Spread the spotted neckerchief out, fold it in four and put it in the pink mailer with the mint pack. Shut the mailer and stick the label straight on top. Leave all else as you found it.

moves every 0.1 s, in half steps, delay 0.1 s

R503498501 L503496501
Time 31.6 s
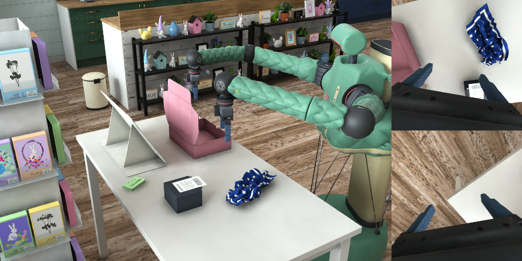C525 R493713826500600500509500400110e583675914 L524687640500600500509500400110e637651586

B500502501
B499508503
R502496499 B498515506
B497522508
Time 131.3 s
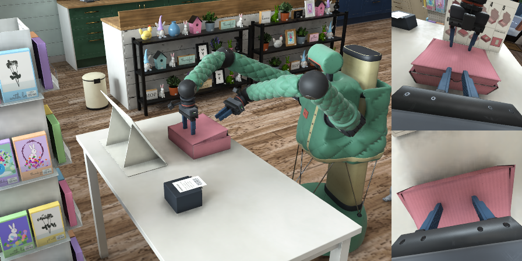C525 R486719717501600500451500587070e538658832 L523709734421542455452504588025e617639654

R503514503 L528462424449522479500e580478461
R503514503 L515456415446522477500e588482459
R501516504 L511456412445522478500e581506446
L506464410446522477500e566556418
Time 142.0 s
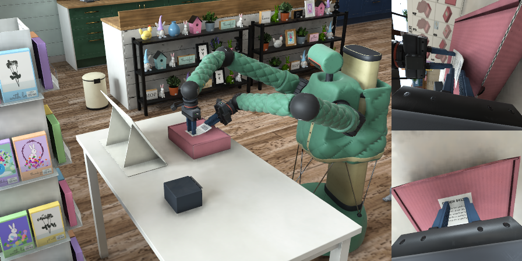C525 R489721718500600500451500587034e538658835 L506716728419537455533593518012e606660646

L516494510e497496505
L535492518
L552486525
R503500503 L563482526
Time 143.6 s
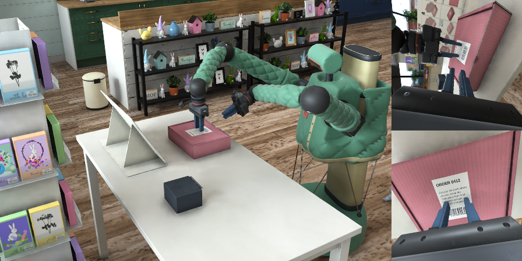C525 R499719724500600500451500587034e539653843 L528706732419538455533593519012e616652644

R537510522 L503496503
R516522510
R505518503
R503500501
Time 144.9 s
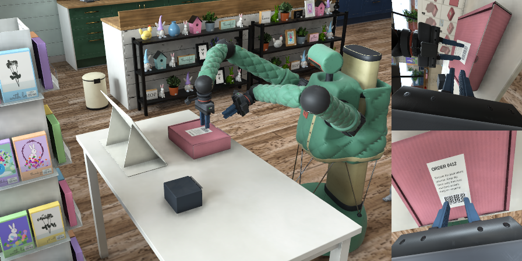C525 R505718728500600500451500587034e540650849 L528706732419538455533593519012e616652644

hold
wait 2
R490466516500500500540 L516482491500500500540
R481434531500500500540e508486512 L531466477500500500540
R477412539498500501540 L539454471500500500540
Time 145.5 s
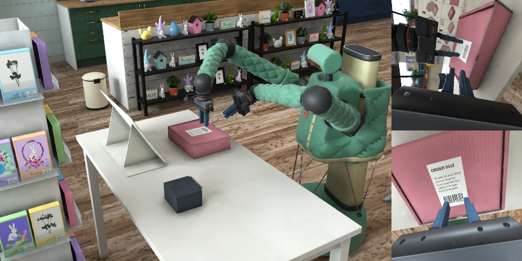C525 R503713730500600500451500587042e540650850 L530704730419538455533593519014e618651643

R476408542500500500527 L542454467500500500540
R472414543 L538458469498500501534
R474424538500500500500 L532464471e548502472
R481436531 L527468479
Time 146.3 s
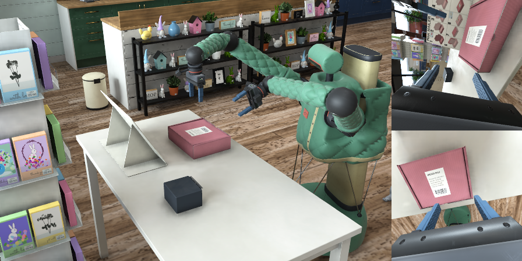C525 R495686742500600500451500587080e546642858 L543691720419537455532593518080e637650632

hold
L501496504
hold
hold
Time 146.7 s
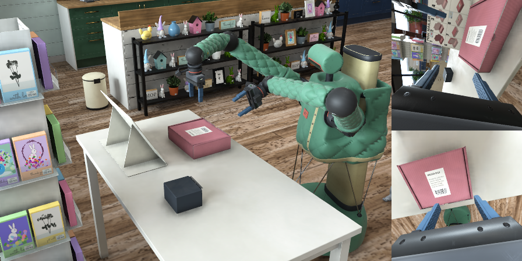C525 R495687742500600500451500587080e546642858 L542691720419537455533593518080e637650632

hold
hold
hold
hold
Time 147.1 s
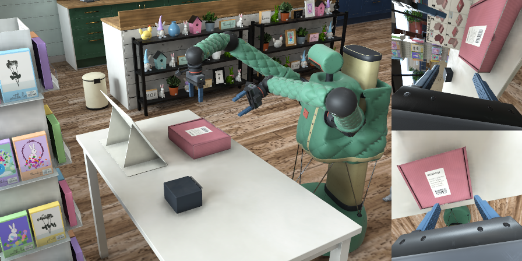C525 R495687742500600500451500587080e546642858 L542691720419537455533593518080e637650632

hold
hold
hold
hold
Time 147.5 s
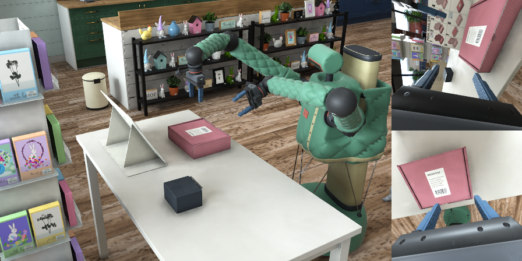C525 R495687742500600500451500587080e546642858 L542691720419537455533593518080e637650632

done
